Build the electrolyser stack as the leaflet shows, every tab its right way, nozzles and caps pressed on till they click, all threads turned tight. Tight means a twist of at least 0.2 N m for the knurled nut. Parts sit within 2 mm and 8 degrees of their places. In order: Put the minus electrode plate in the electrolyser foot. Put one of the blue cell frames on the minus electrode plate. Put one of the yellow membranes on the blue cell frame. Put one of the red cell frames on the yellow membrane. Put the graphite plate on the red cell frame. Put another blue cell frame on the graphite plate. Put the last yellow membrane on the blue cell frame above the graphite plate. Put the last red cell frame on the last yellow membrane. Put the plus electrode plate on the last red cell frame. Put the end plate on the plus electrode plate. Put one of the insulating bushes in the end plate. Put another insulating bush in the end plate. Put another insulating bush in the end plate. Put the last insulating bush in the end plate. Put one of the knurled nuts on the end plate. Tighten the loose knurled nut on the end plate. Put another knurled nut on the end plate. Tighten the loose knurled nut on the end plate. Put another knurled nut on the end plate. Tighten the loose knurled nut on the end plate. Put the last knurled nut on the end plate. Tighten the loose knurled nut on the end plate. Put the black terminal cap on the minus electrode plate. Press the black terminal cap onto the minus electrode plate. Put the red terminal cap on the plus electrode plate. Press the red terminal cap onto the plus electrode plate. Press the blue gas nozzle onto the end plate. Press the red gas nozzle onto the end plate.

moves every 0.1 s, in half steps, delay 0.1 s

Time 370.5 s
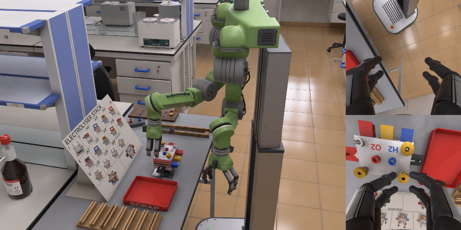C528 R469736603493600499507500400026t518479647i518521647m482521647r482479646e531684654 L537734540500600500578500438093t518554647i518446647m482445646r482555647e559688612

R505500494502388501500
R508498493500388500500
R508498493500388500500
R507498494499388502500
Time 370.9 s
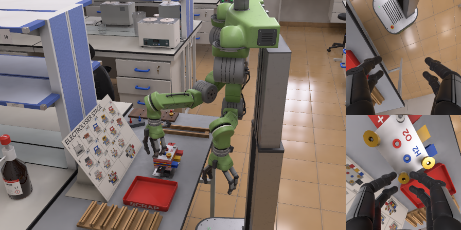C528 R470736601495600495571500430026t518479647i518521647m482521647r482479646e531686654 L537734540500600500578500438093t518554647i518446647m482445646r482555647e559688612

R511498494499388502500
R513498491500388500500
R511498490502412501500
R507498494500456500500
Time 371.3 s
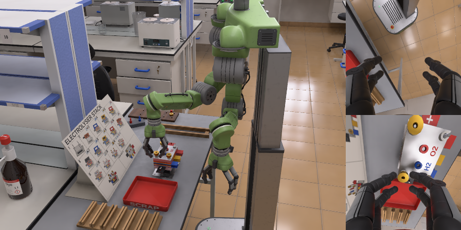C528 R472736600500600493600500505026t518479647i518521647m482521647r482479646e529687653 L537734540500600500578500438093t518554647i518446647m482445646r482555647e559688612

hold
R502500501500500500500
hold
hold
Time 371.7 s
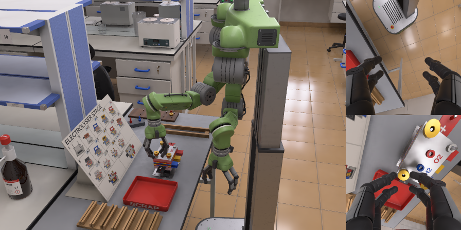C528 R472736599501600493597500525026t518479647i518521647m482521647r482479646e529687652 L537734540500600500578500438093t518554647i518446647m482445646r482555647e559688612

R503500503500504500500t500506500i500495500m500494500r500504500
R503500503500510500500
R499500502500518500500t500506500i500495500m500494500r500504500
R497500501500530500500t500500499i500500499r500504500
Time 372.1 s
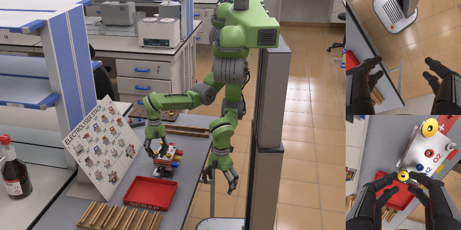C528 R472736599501600493598500518021t518482648i518519647m482515647r482483646e529687652 L537734540500600500578500438093t518554647i518446647m482445646r482555647e559688612

R493500501500564500500t500507497i500492497m500493497r500506498
R489500504500598500500t500515494i500479492m500482492r500517493
R486498507500616500500t500522490i500470486m500474485r500525487
R487498509500620500500m500479489r500520490
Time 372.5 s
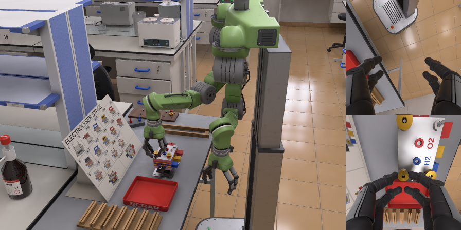C528 R470736599498600494594500466019t518483647i518518646m482505643r482492643e529686652 L537734540500600500578500438093t518554647i518446647m482445646r482555647e559688612

R490498513499620502500t500520491i500472487m500485492r500515492
R491498514499620502500t501518493i500474489m500487494r500513494
R494498517500620500500t501517493i500475489m500488494r500512494
R498498519500620500500
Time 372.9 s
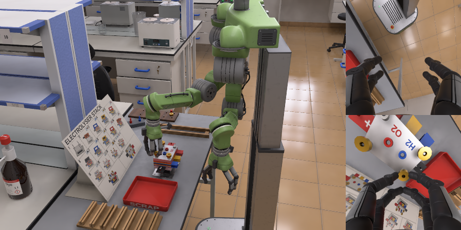C528 R467736602493600498534500406018t518484646i518518646m482504642r482493643e530683653 L537734540500600500578500438093t518554647i518446647m482445646r482555647e559688612

R502498519500620500500t500516494i500476490m500489495r500511495
R505498518500620500500t500515494i500477491m500490495r500510496e500488500
R508498517500620500500i500478491m500491495r500509496
R510498516500620500500t500514494i500479492m500492496r500508496
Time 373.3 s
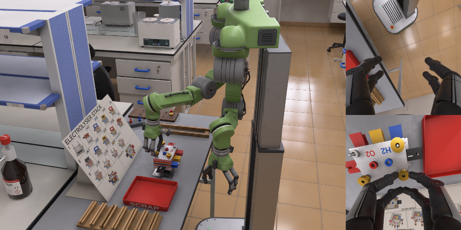C528 R468736605494600504448500414018t519484647i518518647m482504643r482493643e530679653 L537734540500600500578500438093t518554647i518446647m482445646r482555647e559688612

R514498513500620500500i500480492
R515498509500620500500t499513495m500493497r500507497
R517498506500620500500
R518498504500622500500i500481493
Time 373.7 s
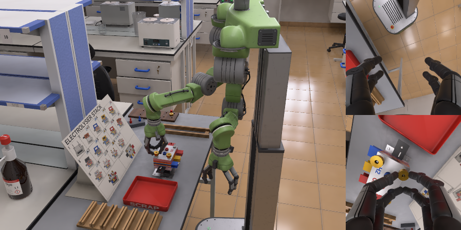C528 R471736607499600507401500485019t519483647i518518647m482504643r482493643e530675653 L538734540500600500578500438093t518554647i518446647m482445646r482555647e559688612

R518498499500622500500
R517498497500620500500e500490500
R514498493500620500500e502498501
R513498491500620500500t500513495i500482493m500494497r500506497e502496501
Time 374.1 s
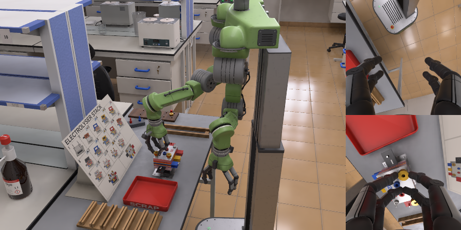C528 R475736606505600505434500575019t518483647i518518647m482504643r482493643e530671653 L537734540500600500578500438093t518554647i518446647m482445646r482555647e559688612

R510498489500620500500e502494501
R508498488500612500500r500505498e502486501 Le500502500
R505498494499572502500i500483494m500495498e502486501
R504498500499528502500e502494501
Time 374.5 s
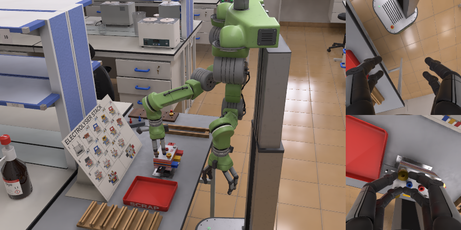C528 R476736603507600500499500600019t518482647i518517647m482504643r482492643e530669653 L537734540500600500578500438093t518554647i518446647m482445646r482555647e559688612

hold
hold
R500498504500494500500t500510496i500488495m500496498r500504498
R498500504500486500500t500503499i500496499m500499500r500501500
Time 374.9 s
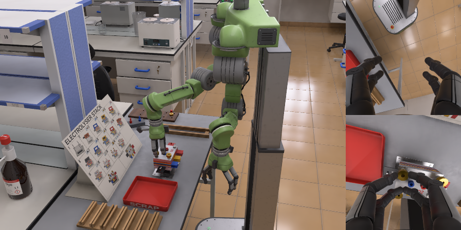C528 R476736603506600500504500600019t518482647i518517647m482505643r482492643e530668653 L537734540500600500578500438093t518554647i518446647m482445646r482555647e559688612

R497500505500474500500t500499500i500501500m500501500r500499500
R495498506500460500500t500499500i500501500m500501500r500499500
R492500507500428500500t500498500i500502500m500502500r500498500
R492500507500400500500t500498500i500502500m500503500r500498500e495520496
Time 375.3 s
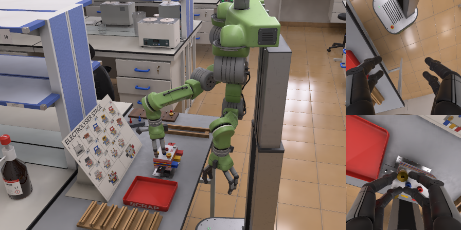C528 R475736604507600502480500598022t518480648i518519647m482506643r482491644e529669653 L538734540500600500578500438093t518554647i518446647m482445646r482555647e559688612

R492500507500386500500t500496500i500504500m500504500r500496500e499526497 Le501504498
R495498506500382500500t500499499i500502499m500509501r500494501
R495498506500382500500m500510502r500492502
R496498505500384500500m500509503r500493503
